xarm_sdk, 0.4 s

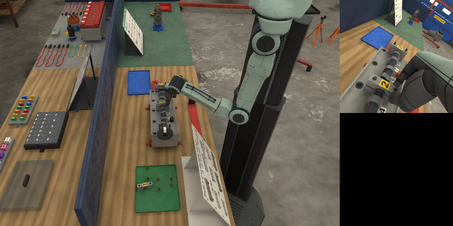R 99 -455 191, 5 -9 -99, -81 -58 2, 3, tips 20 42 148, 21 74 150, 8 54 76, -13 52 67. Base. Camera 1145 248 1247, -62 -41 -67, -56 83 2
arm.set_servo_cartesian([98.5, -454.5, 190.8, 179.1, -5.8, -54.4])
arm.set_gripper_position(19)
arm.move_thumb(19.5, 42.2, 148.0)
arm.move_index(20.9, 74.2, 149.6)
arm.move_middle(8.3, 53.8, 75.6)
arm.move_ring(-13.3, 52.2, 67.4)
base.move(0.0, 0.0, 0.0)

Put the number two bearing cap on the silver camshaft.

arm.set_servo_cartesian([98.5, -454.7, 186.4, 179.1, -5.9, -54.4])
arm.set_gripper_position(0)
arm.move_thumb(20.5, 51.2, 145.1)
arm.move_index(22.0, 64.2, 146.6)
arm.move_middle(8.2, 54.0, 76.2)
arm.move_ring(-13.3, 52.3, 67.4)
base.move(-0.1, 0.0, 0.0)
